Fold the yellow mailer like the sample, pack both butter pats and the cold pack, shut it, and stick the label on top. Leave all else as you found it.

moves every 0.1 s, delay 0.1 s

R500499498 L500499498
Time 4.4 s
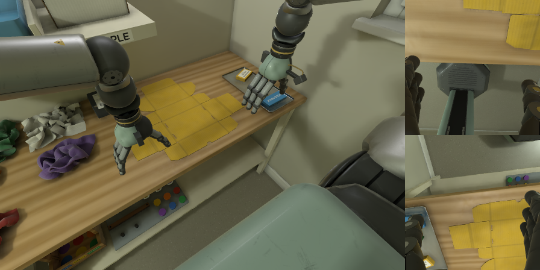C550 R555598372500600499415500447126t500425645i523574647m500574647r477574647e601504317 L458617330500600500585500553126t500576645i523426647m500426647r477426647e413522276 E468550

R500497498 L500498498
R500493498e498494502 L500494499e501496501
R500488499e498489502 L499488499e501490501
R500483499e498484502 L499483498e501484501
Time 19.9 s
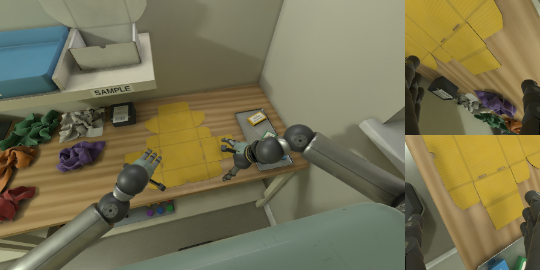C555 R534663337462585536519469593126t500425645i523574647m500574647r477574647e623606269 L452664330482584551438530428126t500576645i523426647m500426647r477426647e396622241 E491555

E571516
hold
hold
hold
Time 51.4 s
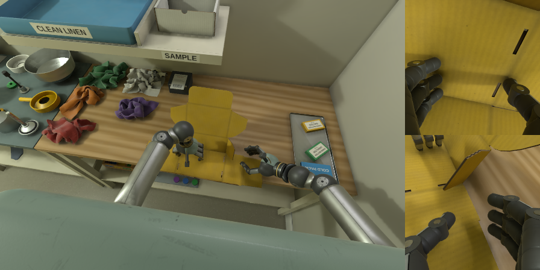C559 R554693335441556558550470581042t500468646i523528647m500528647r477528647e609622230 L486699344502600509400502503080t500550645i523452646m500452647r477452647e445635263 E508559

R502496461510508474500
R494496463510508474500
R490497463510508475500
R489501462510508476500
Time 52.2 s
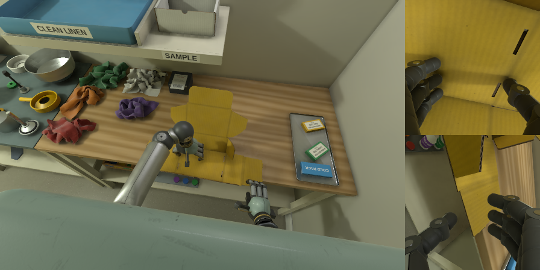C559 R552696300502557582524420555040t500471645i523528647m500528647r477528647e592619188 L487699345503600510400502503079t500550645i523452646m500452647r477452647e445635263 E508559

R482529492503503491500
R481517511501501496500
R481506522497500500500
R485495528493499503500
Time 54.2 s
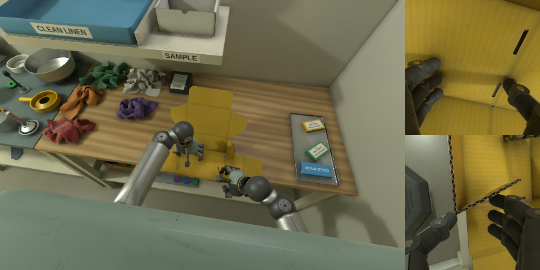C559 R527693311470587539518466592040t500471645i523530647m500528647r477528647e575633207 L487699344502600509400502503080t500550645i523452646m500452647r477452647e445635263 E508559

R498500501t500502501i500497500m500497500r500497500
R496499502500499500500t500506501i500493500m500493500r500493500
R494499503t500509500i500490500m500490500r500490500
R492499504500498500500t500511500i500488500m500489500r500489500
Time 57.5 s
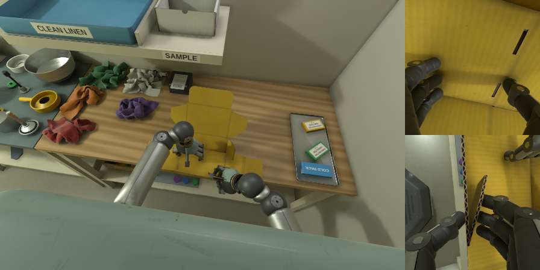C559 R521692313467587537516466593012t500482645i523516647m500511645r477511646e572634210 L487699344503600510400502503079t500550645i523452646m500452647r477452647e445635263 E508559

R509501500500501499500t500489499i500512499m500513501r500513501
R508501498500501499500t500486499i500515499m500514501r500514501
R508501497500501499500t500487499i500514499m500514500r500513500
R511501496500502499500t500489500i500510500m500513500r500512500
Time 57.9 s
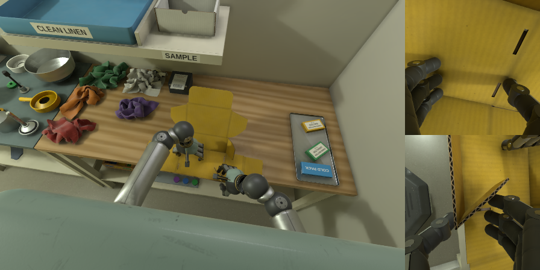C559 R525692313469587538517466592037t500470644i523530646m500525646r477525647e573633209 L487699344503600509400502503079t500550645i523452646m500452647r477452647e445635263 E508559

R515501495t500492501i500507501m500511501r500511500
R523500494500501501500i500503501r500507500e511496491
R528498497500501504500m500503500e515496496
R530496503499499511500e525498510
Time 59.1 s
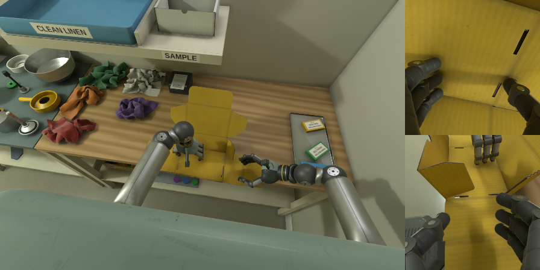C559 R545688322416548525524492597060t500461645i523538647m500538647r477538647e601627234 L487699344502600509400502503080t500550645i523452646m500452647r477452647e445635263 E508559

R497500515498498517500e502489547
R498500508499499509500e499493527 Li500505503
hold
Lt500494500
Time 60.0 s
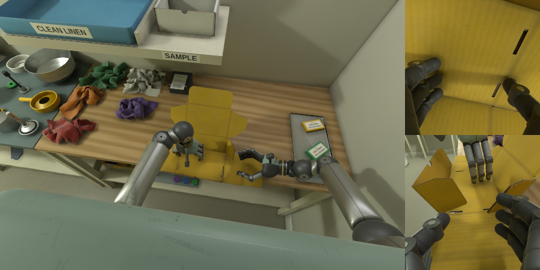C559 R545688327407531521522499598060t500461645i523538647m500538647r477538647e603623253 L487699344503600509400502503079t500550645i523452647m500452647r477452647e445635263 E508559

Rt500454491i500545493m500545493r500545493
Rt500449483i500546488m500546488r500546488
Rt500459481i500539483m500539483r500539483
Rt500475485i500524485m500524485r500525485
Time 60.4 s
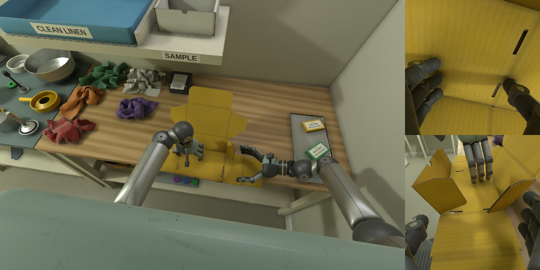C559 R545688327407531521522499598126t500424641i523578643m500578643r477578643e603623253 L486699344503600509400502503079t500550645i523452647m500452647r477452647e445635263 E508559

Rt500487491i500513491m500513491r500513491 Lt500495501
Rt500492494m500505496
Rt500496496
R497499503495500501500 Li500505502
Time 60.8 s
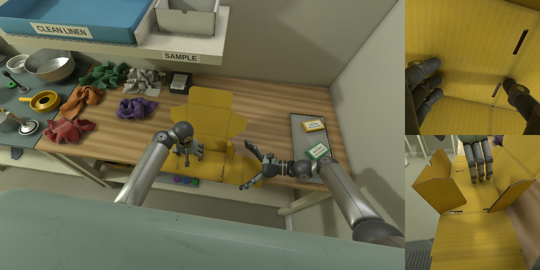C559 R545688327407531521522499598126t500399627i523602629m500602629r477602629e603623253 L487699344503600509400502503080t500550645i523452647m500452647r477452647e445635263 E508559

R494496507488500503500e501495515 Lt500495500
R490493510481500504500e502490523
R489491512477500504500e500487530
R486490514475500504500e495486536
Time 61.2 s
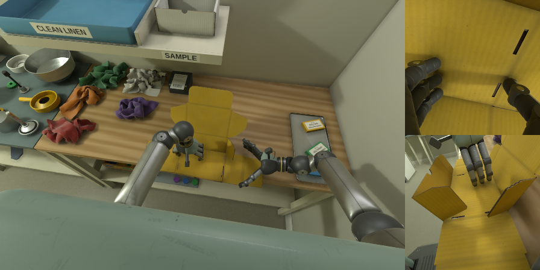C559 R542686329406531516522515596126t500398625i523603629m500602629r477602629e603621259 L487699344502600509400502503080t500550645i523452646m500452647r477452647e445635263 E508559

R484491514475500504500e491485539
R482493512479500504500e488488533
R479495510486500503500e488492524
R478499506494500501500e493499508 Li500504503
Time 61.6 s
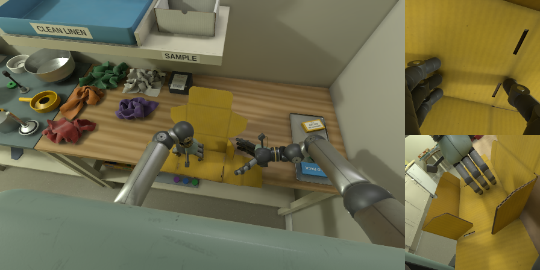C559 R536683334404528506520549585126t500398625i523603629m500602629r477602629e600615274 L487699344502600509400502503080t500550645i523452646m500452647r477452647e445635262 E508559

R477501503501500499500e499505496
R481507494509500498500e505511480
R487510487516500497500e509515468
R493514483522500496500 Lt500496501i500505502
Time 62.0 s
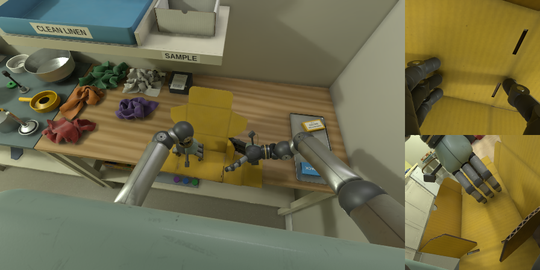C559 R527683335404528505519549585126t500398625i523603629m500602629r477602629e599616273 L487699344503600509400502503079t500550645i523451646m500452647r477452647e446635262 E508559

R495515483525500495500
R497516487524500495500
R498516494522500496500i500498502
R499512503516500497500
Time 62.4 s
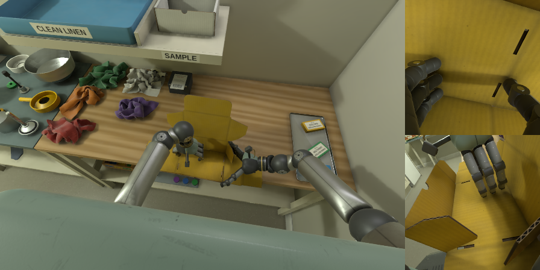C559 R525689328406531516521516596126t500398625i523604627m500602629r477602629e602621258 L487699344502600509400502503080t500550645i523452646m500452647r477452647e445635263 E508559

R500507509509500498500i500497502
R501503510504500499500
hold
Li500504503
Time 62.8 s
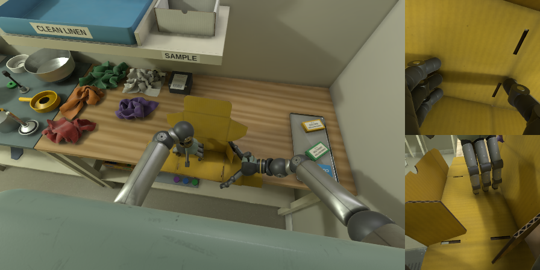C559 R525693331407531521522499598126t500398625i523601629m500602629r477602629e601622258 L487699344502600509400502503080t500550645i523452646m500452647r477452647e445635263 E508559

R499500500
Ri500501499
Ri500502499
hold
R498500500i500501499
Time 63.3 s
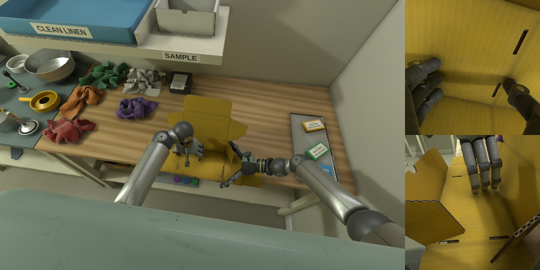C559 R525693331407531521522499598126t500398625i523602629m500602629r477602629e601622258 L487699344502600509400502503080t500550645i523452646m500452647r477452647e445635263 E508559

hold
hold
hold
Rt500504504i500499501m500498502r500498502
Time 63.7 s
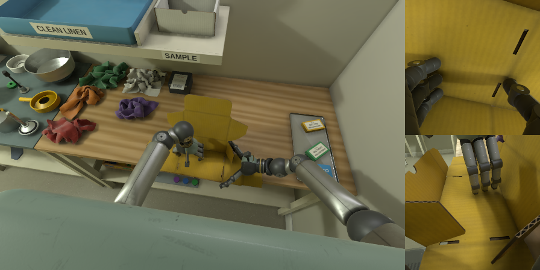C559 R525693331407531521522499598126t500398625i523602629m500602629r477602629e601622258 L487699344502600509400502503080t500550645i523452646m500452647r477452647e445635263 E508559

Rt500511510m500491507r500491507
Rt500515513m500487510r500487510
Rt500520514i500493506m500487509r500487509
Rt500521513i500491507m500486508r500487508 Lt500495500i500504502
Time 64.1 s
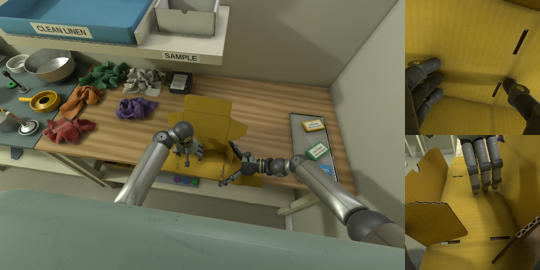C559 R525693331407531521522499598126t500407634i523602629m500594636r477593636e601622258 L487699344502600509400502503080t500550645i523452647m500452647r477452647e445635263 E508559

Rt500522512m500486508r500487507
Rt500522511i500495504m500486508r500488507
Rt500523510m500485507r500489506
Rm500485506r500488505 Li500503503
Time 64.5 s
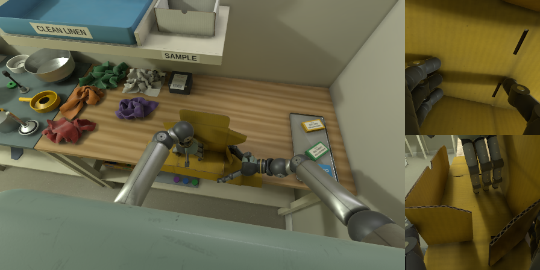C559 R525693330407531520521499598126t500422644i523594636m500583642r477582643e601622258 L486699344502600509400502503080t500550645i523452646m500452647r477452647e445635263 E508559

Rt500517507m500485506r500486506
hold
hold
Ri500489507
Ri500486508
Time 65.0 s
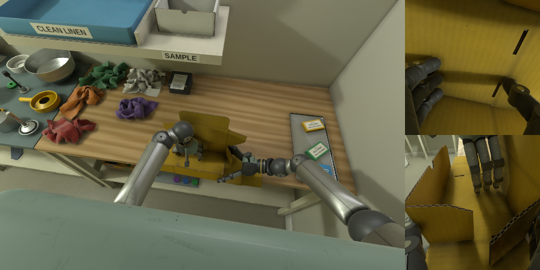C559 R525693330407531520521499598126t500422644i523593636m500583642r477582643e602622259 L486699344503600509400502503080t500550645i523452647m500452647r477452647e445635263 E508559

Ri500486508
Ri500485507
Ri500485507m500486506 Li500503502
R496501504t500518507i500486506r500488505
Ri500488506m500488505
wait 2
L499505497502499503500i500505501m500503500r500503500
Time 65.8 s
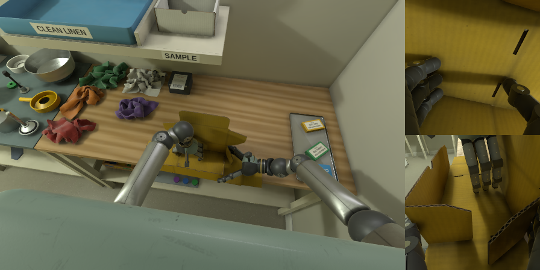C559 R525693330407531520521499598126t500421643i523583643m500581643r477580644e602622259 L486699344503600509400502503080t500550645i523452646m500452647r477452647e445635263 E508559

L497496496502497502500t500492500i500508500m500507500r500507500
L492487496503493500500t500490500i500510500m500510500r500510500
L486480497504486497500t500491500i500511500m500511500r500511500
L480482496504479494500t500492500i500511500m500511500r500511500
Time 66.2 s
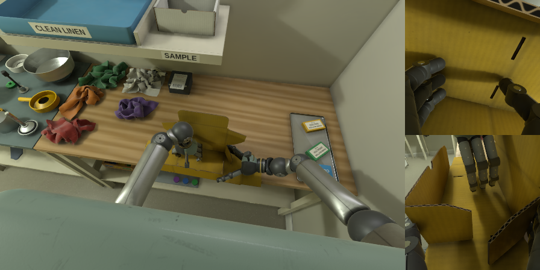C559 R525692330407530520521499598126t500421643i523583643m500581643r477580644e601622257 L485696342502599511400503497067t500543645i523459647m500458647r477458647e445636258 E508559

L477486496505475492500t500491500i500510500m500511500r500511500
L476488498505473491500t500495500i500505500m500505500r500505500
L476488498505472491500t500495500i500504500m500504500r500504500
L476490498504473491500t500499500i500501500m500501500r500501500
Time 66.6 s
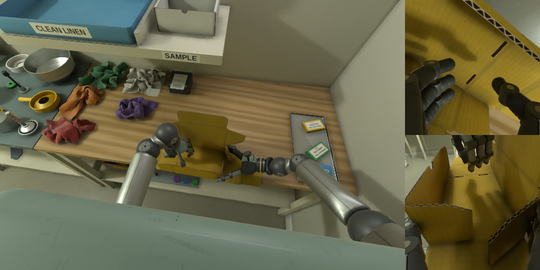C559 R525692330407530520521499598126t500421644i523583643m500581643r477580644e602622257 L476689341509598519408515463046t500534645i523470647m500470647r477470647e446637246 E508559

L476492500505473491500t500490498i500506499m500506499r500506499
L477497503505473491500t500498500i500501500m500501500r500501500
L477503505504474491500t500497500i500502500m500502500r500502500
L478506507504474491500t500501500i500499500m500499500r500499500
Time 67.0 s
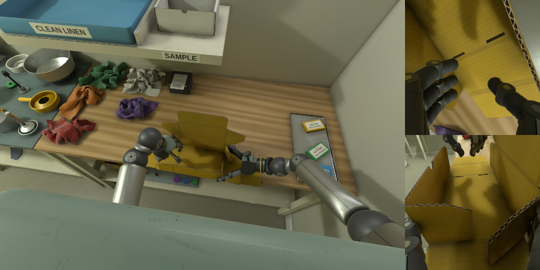C559 R525692330407530520521499598126t500421644i523583643m500581643r477580644e601622257 L466686342512595530434530431038t500529644i523473646m500473646r477473646e448636236 E508559

L479507508505473491500i500499500m500499500r500499500
L479508509505473491500
L480508509505474491500
L482509514504474491500
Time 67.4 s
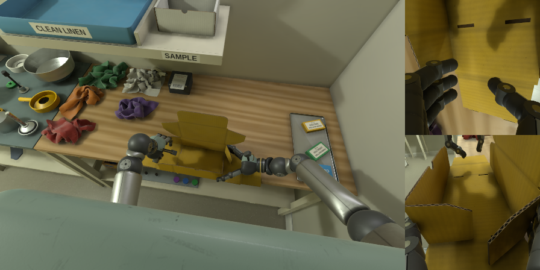C559 R525692330407530521521499598126t500421644i523583643m500581643r477580644e602622257 L457689346511591541472542414039t500530644i523473647m500472647r477472647e449635232 E508559

L487509519504477492500
L493508526503481494500
L499506528502487496500
L501503518
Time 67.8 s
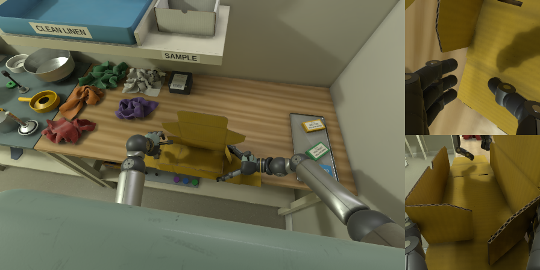C559 R525692330407530521521499598126t500421644i523583643m500581643r477580644e602622258 L451693355506587549508548413039t500530644i523472647m500472647r477472647e453636237 E508559

L500501505501498500500
hold
hold
hold
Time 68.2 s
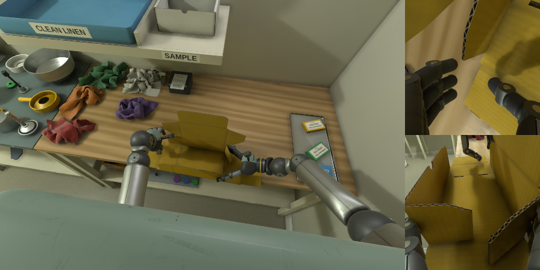C559 R525692330407530521521499598126t500421644i523583643m500581643r477580644e602622257 L451694360504586550515549414040t500530644i523472647m500472647r477472647e453636240 E508559

L509500496500501500500
L517500491500503500500
L516499484500507501500
L512498479500512503500
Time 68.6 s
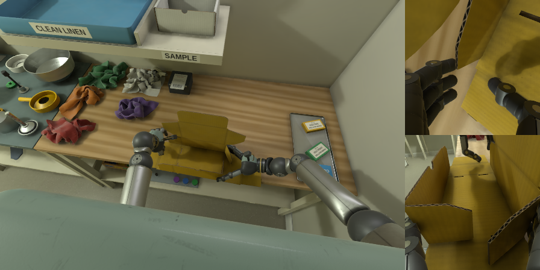C559 R525692330407530521521499598126t500421644i523583643m500581643r477580644e602622257 L455694358505586550513549414040t500530644i523472647m500472647r477472647e453636238 E508559

L509498478501519504500
L508498480502523504500
L511498485503524504500
L515497490503523504500
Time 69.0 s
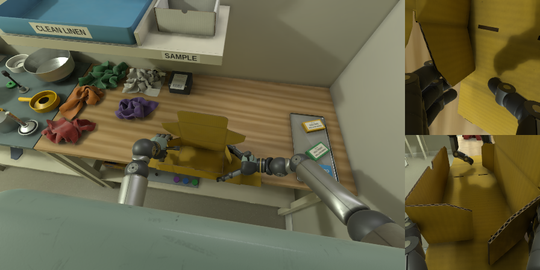C559 R525692330407530520521499598126t500421644i523583643m500581643r477580644e602622257 L460693349513586549488550415040t500530644i523470647m500472647r477472647e451635231 E508559

L520498493504514503500i500504499
L527499495505504502500
L531499497506495500500i500502500
L534500498506490499500
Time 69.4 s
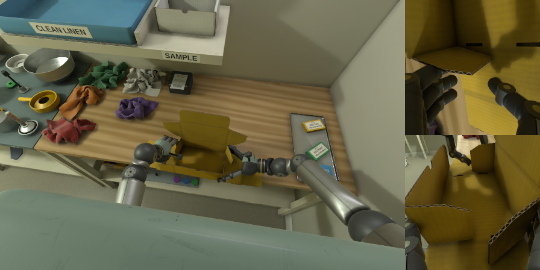C559 R526693330407531521522499598126t500421643i523583643m500581643r477580644e602622257 L467693347518584551469554422040t500530644i523473646m500472647r477472647e448635228 E508559

L531501499505490500500
L517500503504492501500i500498500
L507500503502496500500
Li500497501
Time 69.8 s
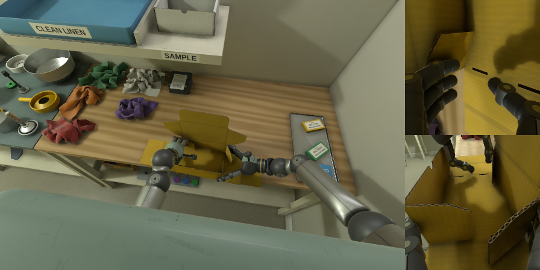C559 R525693330407530522522499597126t500421644i523583643m500581643r477581644e601622257 L477693347512580559480560422040t500530644i523475646m500472647r477472647e449634227 E508559

Li500496501
hold
Li500496500
hold
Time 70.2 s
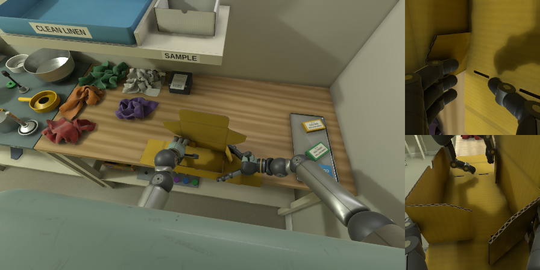C559 R525693330407531522522499597126t500421644i523583643m500581643r477581644e602622257 L478693347511580559481560422040t500530644i523474647m500472647r477472647e449634227 E508559

hold
hold
Li500496501
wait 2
L488499498498506501500
L475499496495513501500
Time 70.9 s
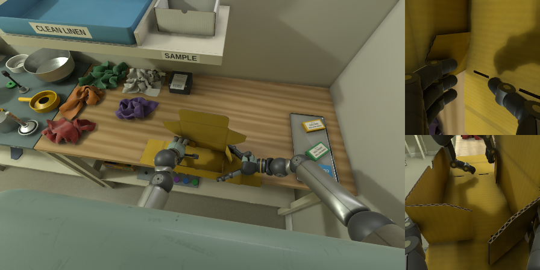C559 R525693331407531522522499597126t500421644i523583643m500581643r477581644e601622257 L478693347512580559480560422040t500530644i523472647m500472647r477472647e449634227 E508559

L464499496494516501500i500498500
L457499496494515502500
L454500486494507502500i500502500
L455500474495499501500t500500501e507498490
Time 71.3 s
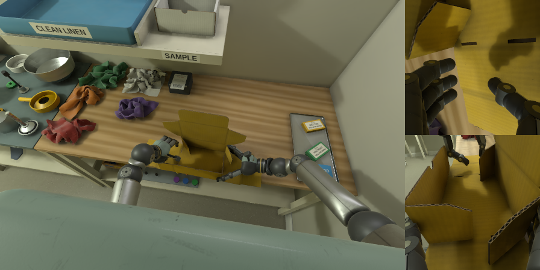C559 R525693330407531521522499598126t500421644i523583643m500581643r477581644e602622257 L462692345520585549463553424040t500530644i523469647m500472647r477472647e446635228 E508559

L459499464495494501500
L464499458495491502500i500501499
L475498455496490503500
L485498455496490502500
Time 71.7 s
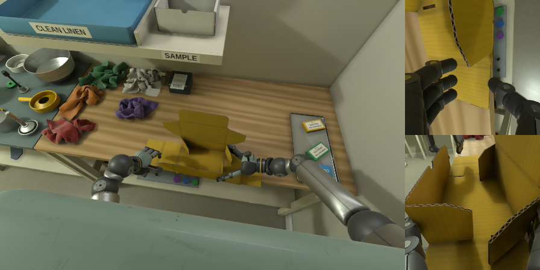C559 R525692330407531521522499598126t500421644i523583643m500581643r477581644e602622257 L445692329514589544469546417040t500530645i523472647m500472647r477472647e448632220 E508559

L503498471497493501500
L517499488498495501500
L523500506499496500500
L524500516499495499500
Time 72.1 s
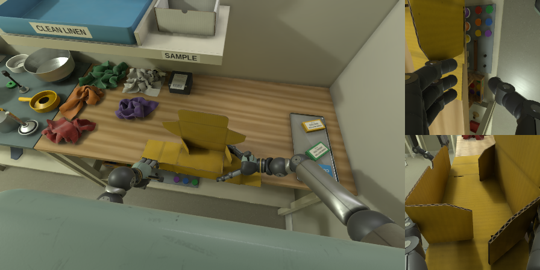C559 R525692331407530521522499598126t500421644i523583643m500581643r477581644e601622258 L448692319508591542478542412040t500530645i523472646m500472647r477472647e448627207 E508559

L525500519499494498500
L528499516499493497500i500499501
L531499508499494497500
L532500501500496497500
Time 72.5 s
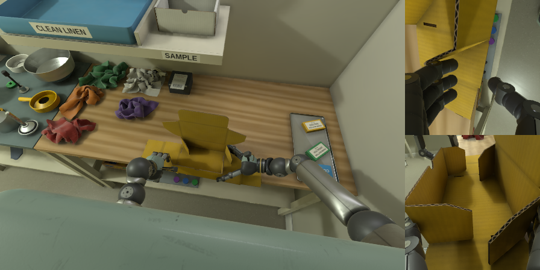C559 R525692330407531521522499598126t500421644i523583643m500581643r477581644e602622257 L459692326507591541488541410040t500530645i523473646m500472647r477472647e445630213 E508559

L531501493501500496500
L529501487501505496500e511495489
L526500482501506496500e511493485
L513500483502504497500
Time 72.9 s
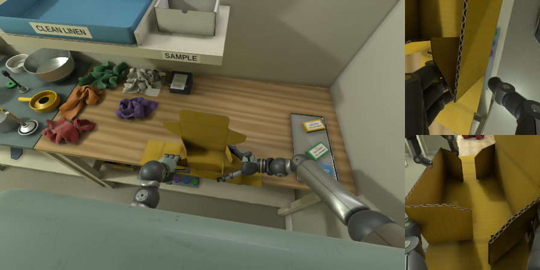C559 R525693330407531521521499598126t500421644i523584642m500581643r477581644e602622257 L472692323513590541489543410040t500530645i523471647m500472647r477472647e445630212 E508559

L506501488
L501500495
L499500498500501500500i500502499
L499500499
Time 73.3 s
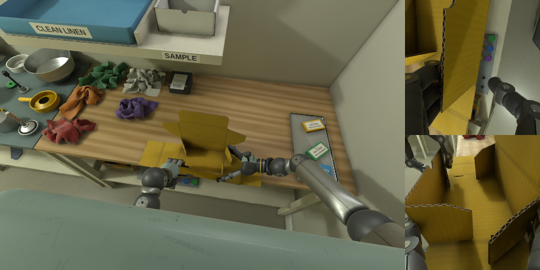C559 R525693330407531520521499598126t500421644i523584643m500581643r477581644e601622258 L475693319516589542488544411040t500530645i523470647m500472647r477472647e446628208 E508559

Li500503499
hold
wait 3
Li500503500
hold
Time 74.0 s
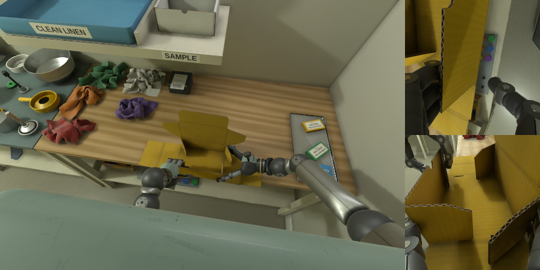C559 R525693330407531520521499598126t500421644i523584643m500581643r477581644e601622258 L475693319516589542487544411040t500530645i523471647m500472647r477472647e446628208 E508559

Li500503499
Li500503499
hold
hold
